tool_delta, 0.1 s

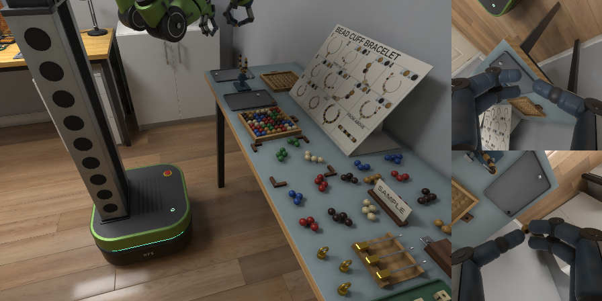R 47 279 1155, -13 95 27, -95 -20 24, 3, tips 0 -11 130, 12 11 131, -12 8 131. L -73 376 1361, 13 87 -48, 52 35 77, 13, tips 0 15 130, 12 -15 131, -12 -14 131. Base. Camera 1308, 0 63 77, 100 0 0

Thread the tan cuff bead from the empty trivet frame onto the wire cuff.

R526482490487483501499t500501500i500499499m500500500 L500500500500500500499t500500500i500500500m500500500 B500500500
